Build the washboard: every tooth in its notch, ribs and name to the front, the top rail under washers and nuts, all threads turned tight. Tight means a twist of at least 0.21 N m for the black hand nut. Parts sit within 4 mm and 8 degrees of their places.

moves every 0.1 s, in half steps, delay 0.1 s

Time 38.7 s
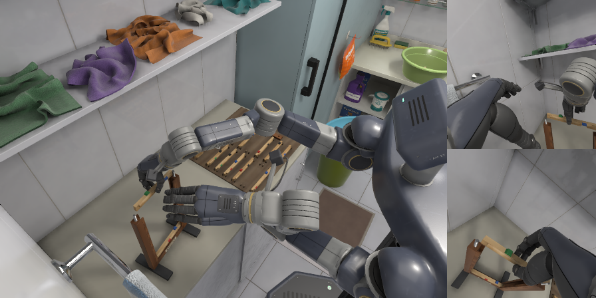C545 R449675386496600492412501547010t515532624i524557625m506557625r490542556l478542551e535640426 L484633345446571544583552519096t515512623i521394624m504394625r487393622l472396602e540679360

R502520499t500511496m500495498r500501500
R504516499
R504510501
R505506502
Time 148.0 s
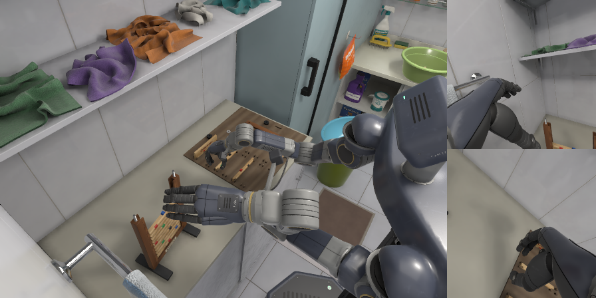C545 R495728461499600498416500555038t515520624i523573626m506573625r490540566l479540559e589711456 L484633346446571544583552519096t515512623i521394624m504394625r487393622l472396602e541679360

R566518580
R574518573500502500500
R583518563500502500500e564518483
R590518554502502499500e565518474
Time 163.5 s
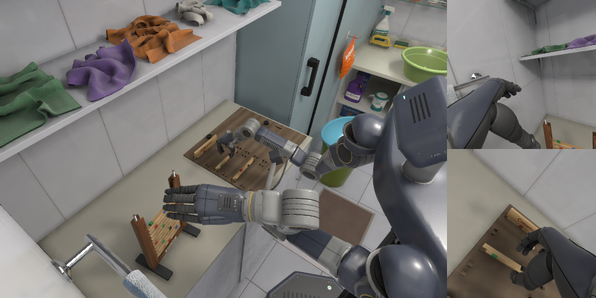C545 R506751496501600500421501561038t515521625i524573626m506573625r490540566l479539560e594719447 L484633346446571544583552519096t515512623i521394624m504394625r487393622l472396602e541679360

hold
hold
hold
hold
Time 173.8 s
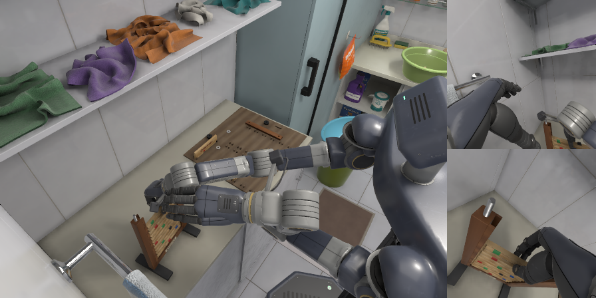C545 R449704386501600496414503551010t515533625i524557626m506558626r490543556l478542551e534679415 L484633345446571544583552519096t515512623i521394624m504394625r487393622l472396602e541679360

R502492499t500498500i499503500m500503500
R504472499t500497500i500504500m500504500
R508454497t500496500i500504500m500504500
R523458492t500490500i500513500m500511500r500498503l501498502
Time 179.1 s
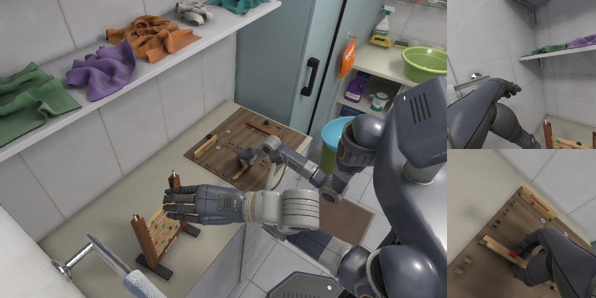C545 R527762482500600500421500561018t515530624i524564625m506563625r490540566l478539560e611729425 L484633346446571544583552519096t515512623i521394624m504394625r487393622l472396602e541679360

Rt500504500i500495500m500496500
Rt500499500i500495500m500501500
Rt500503499i500499499m500499499
Rt500508498i499498499m500497499r500500498l501500498
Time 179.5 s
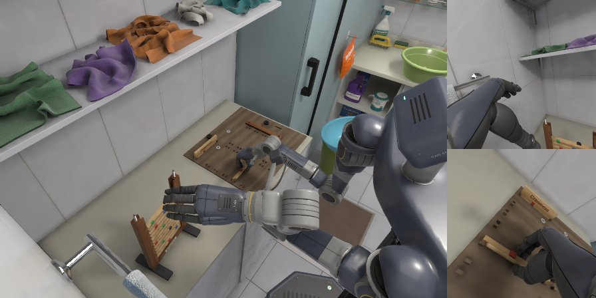C545 R526762482500600500421500561012t515532625i524559626m506559626r490540566l478539560e611729425 L484633346446571544583552519096t515512623i521394624m504394625r487393622l472396602e541679360

Rt501512496i499496498m500495498r500500497
Rt501512496m500495498l501500497
Rt501511497i499494498m499494498r500500497l501500497
Rr500500497
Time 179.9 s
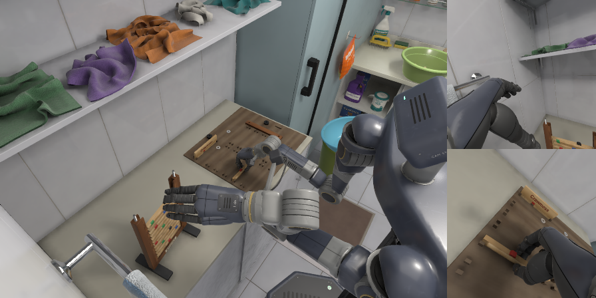C545 R526762482500600500421500561010t515534624i524559625m507559625r490540564l479539558e611729425 L484633346446571544583552519096t515512623i521394624m504394625r487393622l472396602e541679360

Rr500500497l501500498
R501492497r500500497l500500498
R499472496
R492452495r500501497l500500498
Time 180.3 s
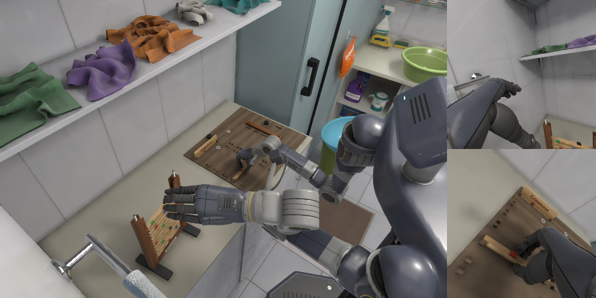C545 R526761482500600500421500561010t515534624i524559625m506559625r490540560l479539555e611729425 L484633346446571544583552519096t515512623i521394624m504394625r487393622l472396602e541679360

R476434487500498500500e492484554
R458420477500496500500e482474573
R443418472498496501500r500501499l500501499e465468579
R437420468498496501500e453464575
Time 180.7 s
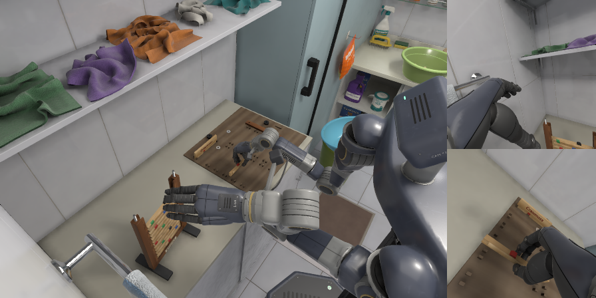C545 R521748480500600500420500560010t515534624i524559625m506559625r490541558l479539553e609726436 L484633346446571544583552519096t515512623i521394624m504394625r487393622l472396602e541679360

R434420466499496503500
R436420466497496503500m500494497r499501499l500501499
R440420464496496501500
R441418462498496501500
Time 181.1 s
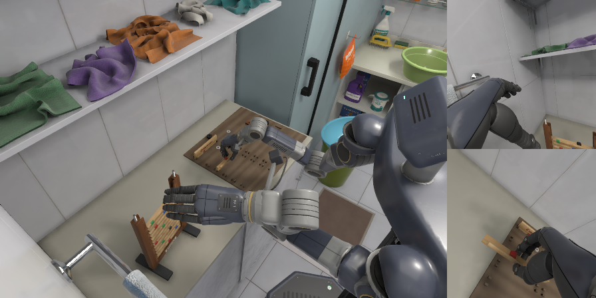C545 R506731473499600498418500558010t515534624i524559625m506559625r490542557l478540552e597718450 L484633346446571544583552519096t515512623i521394624m504394625r487393622l472396602e541679360

R444418457499494503500
R447418453e430444530
R452418451499496503500
R456418450499496503500
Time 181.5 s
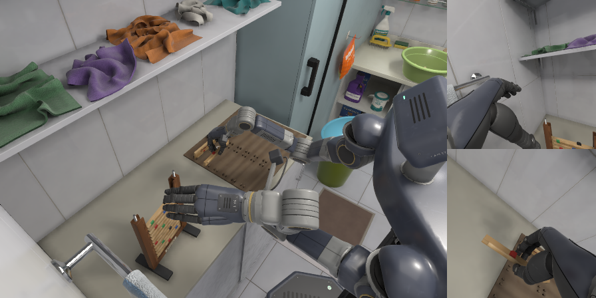C545 R493713464498600496417500555010t515534624i524559625m506558625r490542556l478541551e581706458 L484633346446571544583552519096t515512623i521394624m504394625r487393622l472396602e541679360

R457418447496496501500
R460416444498496501500
R466418442499496503500
R471422443499496503500e443440491
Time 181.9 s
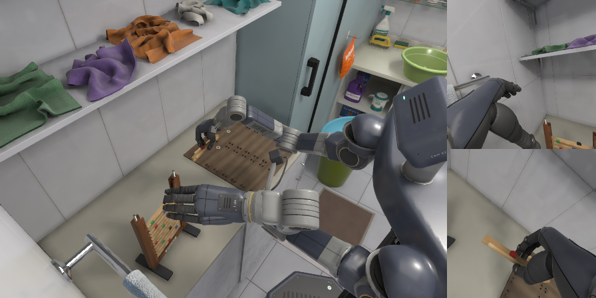C545 R484695452497600495415500552010t515534624i524559625m506558625r490542556l478541551e565693459 L484633346446571544583552519096t515512623i521394624m504394625r487393622l472396602e541679360

R478438451498496501500
R486452461498496501500
R488460466
R486460462
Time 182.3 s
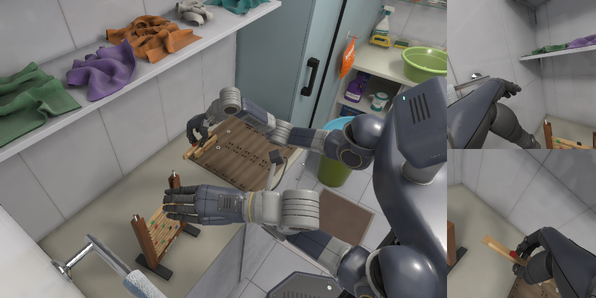C545 R478682443497600493413500550010t515534624i524559625m506558625r490542556l478541551e555683457 L484633346446571544583552519096t515512623i521394624m504394625r487393622l472396602e541679360

R478454446499498503500
R469450426499496503500
R462458414
R456470408e455454446
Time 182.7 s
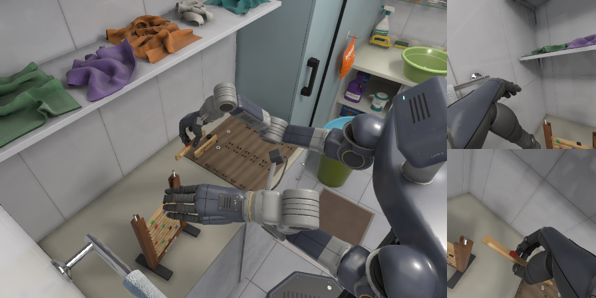C545 R473671431496600492412500548010t515534624i524559625m506558625r490542556l478541551e547674451 L484633346446571544583552519096t515512623i521394624m504394625r487393622l472396602e541679360

R452482405
R452492405
R452498405
R453498406
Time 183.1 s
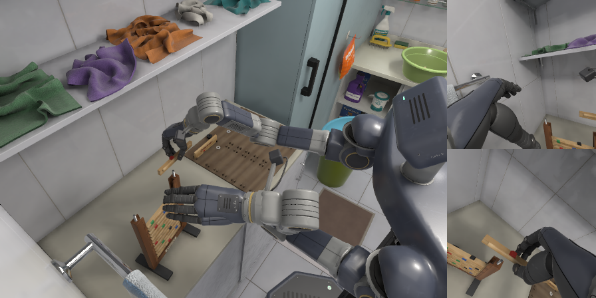C545 R462667410496600492412500548010t515534624i524559625m506558625r490542556l478541551e537666437 L484633345446571544583552519096t515512623i521394624m504394625r487393622l472396602e541679360

R454502410
R459506417
R470518441
R483528466
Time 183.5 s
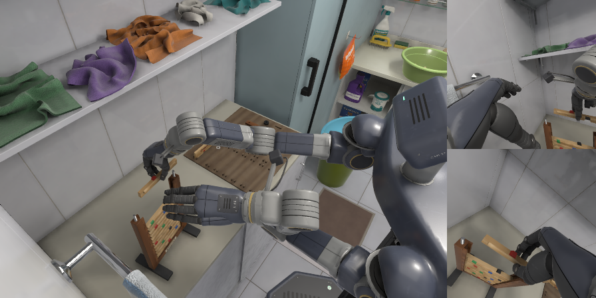C545 R451668390496600493412500548010t515534624i524559625m506558625r490542556l478541551e531659420 L484633345446571544583552519096t515512623i521394624m504394625r487393622l472396602e541679360

R495520487
R501506497
hold
hold
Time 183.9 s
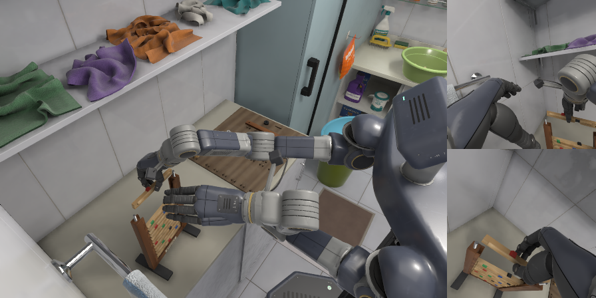C545 R449672386496600493412500548010t515534624i524559625m506558625r490542556l478541551e531660416 L484633345446571544583552519096t515512623i521394624m504394625r487393622l472396602e541679360

hold
hold
R504500501
hold
hold
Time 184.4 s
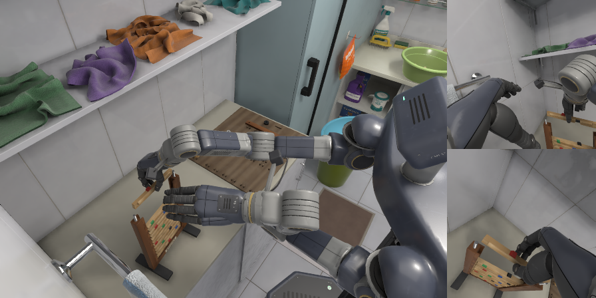C545 R449672386495600492412500548010t515534624i524559625m506558625r490542556l478541551e531660416 L484633345446571544583552519096t515512623i521394624m504394625r487393622l472396602e541679360

hold
R504512501500496500500
R504526501500494500500e504516516
R503530501
R502526499
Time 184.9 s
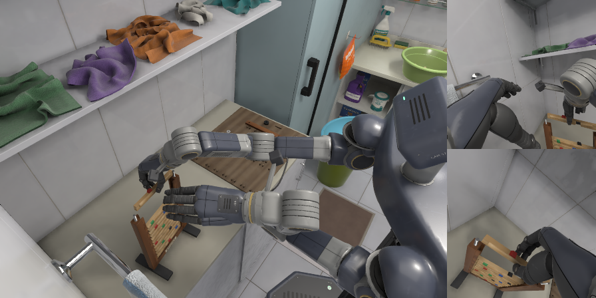C545 R449675386496600492411500546010t515534624i524559625m506558625r490542556l478541551e531663418 L484633345446571544583552519096t515512623i521394624m504394625r487393622l472396602e541679360

R504522499
R504516499
R503510501
R503506503
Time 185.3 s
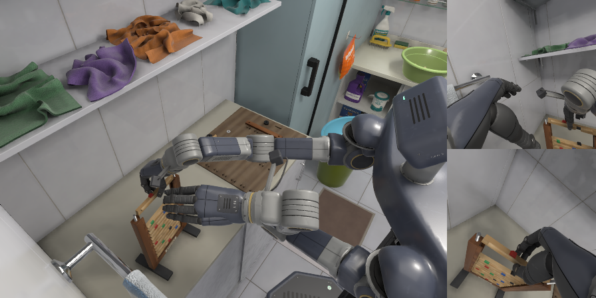C545 R449681386496600492411500546010t515534624i524559625m506558625r490542556l478541551e532666419 L484633345446571544583552519096t515512623i521394624m504394625r487393622l472396602e541679360

R503504503
hold
hold
hold
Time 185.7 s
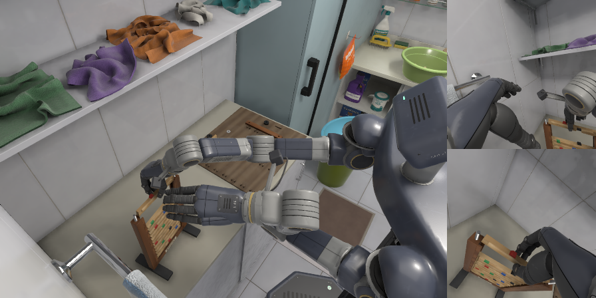C545 R449682386496600492411500546010t515534624i524559625m506558625r490542556l478541551e532667420 L484633345446571544583552519096t515512623i521394624m504394625r487393622l472396602e541679360

R504502499502500499500
R504506499504500499500
R503508497505500496500
R501510497507500495500
R501518497508500497500
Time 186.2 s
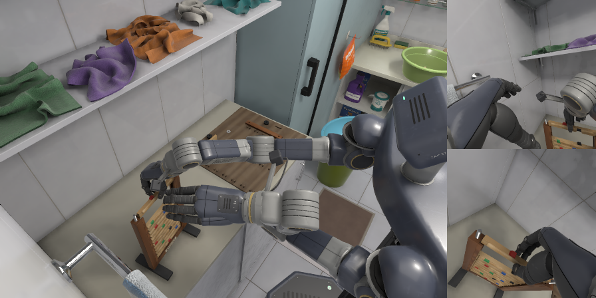C545 R449683386497600495411500546010t515534624i524559625m506558625r490542556l478541551e532667418 L484633345446571544583552519096t515512623i521394624m504394625r487393622l472396602e541679360

R501528497506500498500
R501546497504500499500
R504560499
R504554499
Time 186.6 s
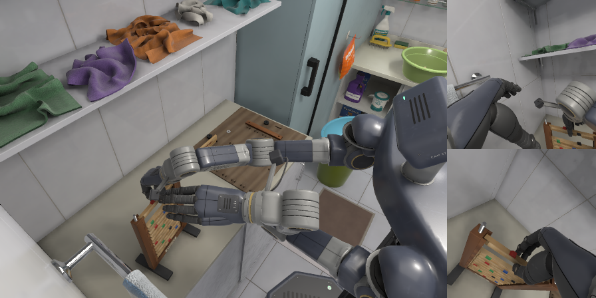C545 R449688386499600499411500546010t515533624i524559625m506558625r490542556l478541551e532669417 L484633345446571544583552519096t515512623i521394624m504394625r487393622l472396602e541679360

R502536499
R502516499
hold
hold
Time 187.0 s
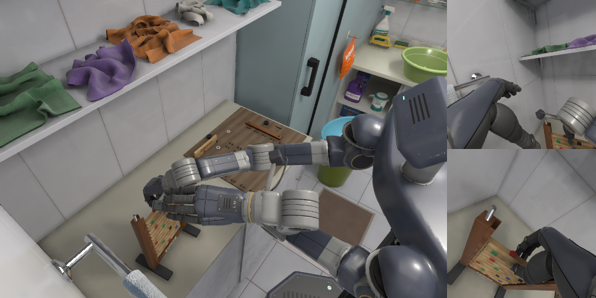C545 R449699386499600499411500546010t515533624i524559625m506558625r490542556l478541551e533675418 L484633345446571544583552519096t515512623i521394624m504394625r487393622l472396602e541679360

hold
Rt500508498i499496499m500496499r500501499l500501500
R504498501t500503499i500499499m500499499r500501500
R504496501t500499500i500501500m500501500r500499500l500499500
R502492499t500498500i500502500m500502500r500499500l500499500
R502472499t500497500i500503500m500503500
